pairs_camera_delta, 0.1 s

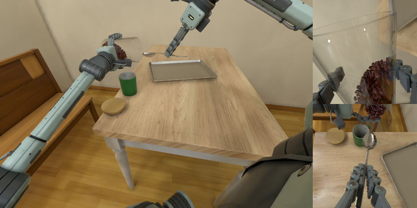R 50 -198 495, -48 51 72, 43 -58 69, 8. L -156 -255 608, 18 -61 77, 13 80 59, 96. Camera 386, 0 -77 -64

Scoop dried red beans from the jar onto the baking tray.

R: position x=-31 y=-4 z=+15 rotation rx=-0.5 ry=+0.6 rz=-0.8 grip=-3 | L: position x=-2 y=-1 z=-1 rotation rx=+0.0 ry=-0.1 rz=+0.2 grip=-11
